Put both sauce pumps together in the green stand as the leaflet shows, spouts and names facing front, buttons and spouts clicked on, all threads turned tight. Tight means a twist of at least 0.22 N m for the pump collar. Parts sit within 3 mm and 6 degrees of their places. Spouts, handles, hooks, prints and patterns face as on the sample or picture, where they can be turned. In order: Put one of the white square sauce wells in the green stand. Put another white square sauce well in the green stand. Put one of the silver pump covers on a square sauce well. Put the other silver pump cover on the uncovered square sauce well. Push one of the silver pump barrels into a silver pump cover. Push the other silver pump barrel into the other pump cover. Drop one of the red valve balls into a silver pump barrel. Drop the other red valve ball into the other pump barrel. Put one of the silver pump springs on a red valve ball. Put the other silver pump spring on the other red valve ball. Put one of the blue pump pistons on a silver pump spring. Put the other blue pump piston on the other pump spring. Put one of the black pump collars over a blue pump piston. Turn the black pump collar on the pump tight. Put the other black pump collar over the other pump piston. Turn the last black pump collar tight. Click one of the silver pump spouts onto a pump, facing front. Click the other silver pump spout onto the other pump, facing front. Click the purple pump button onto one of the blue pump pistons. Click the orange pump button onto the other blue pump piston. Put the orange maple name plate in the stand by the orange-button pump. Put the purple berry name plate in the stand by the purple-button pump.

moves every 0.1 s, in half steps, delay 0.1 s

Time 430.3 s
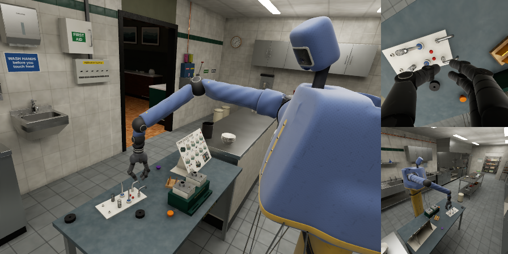C520 R431694534501600499584500554018t500479676i515520678m485520678e517549573

R449508476501448501500e465538452
R467504483503466503500e476526467
R484498491501482501500
hold
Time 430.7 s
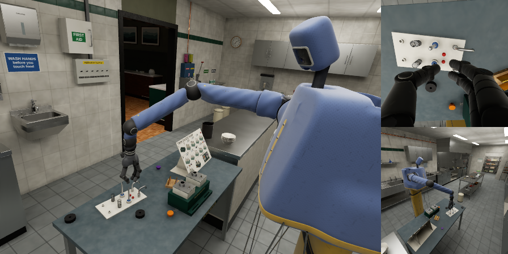C520 R421696530501600500561500579018t500479676i515520678m485520678e510554564

R503496497
hold
hold
hold
R501514496
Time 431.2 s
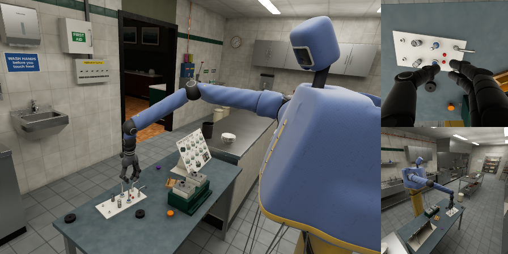C520 R421696529501600500560500580018t500479676i515520678m485520678e510554563

R501534496
R503552497
R501554499500502503500
R501550499
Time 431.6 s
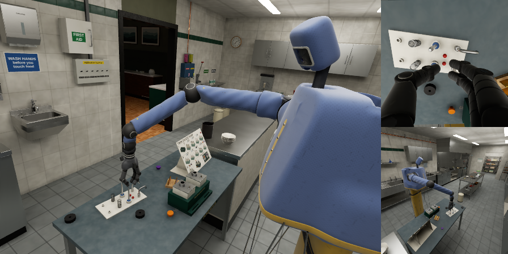C520 R420703529501600500560500580018t500479676i515520678m485520678e509559561

R501536499
R503518497
hold
hold
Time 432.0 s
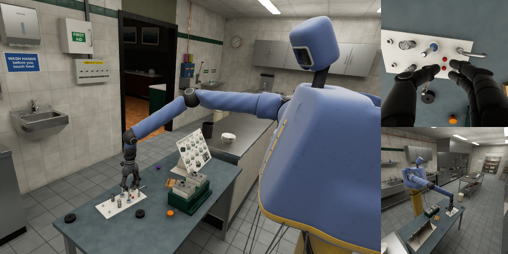C520 R421711529500600500561500579018t500479676i515520678m485520678e508565560

R501514496
R501534496
R503550497
R501548499
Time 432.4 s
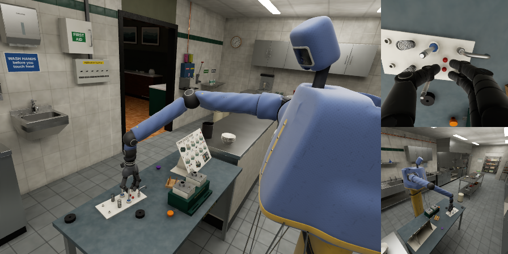C520 R421715529500600500561500579018t500479676i515520678m485520678e508568559

R501538499
R501524499e497540489
R501508499
hold
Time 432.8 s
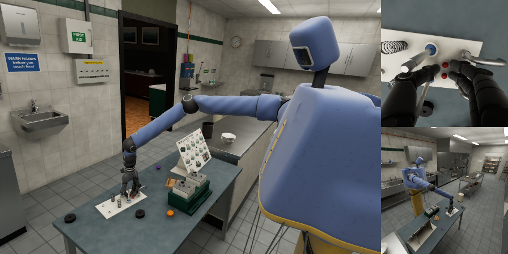C520 R420724529500600500561500579018t500479676i515520678m485520678e507574557

hold
hold
hold
hold
R501500499
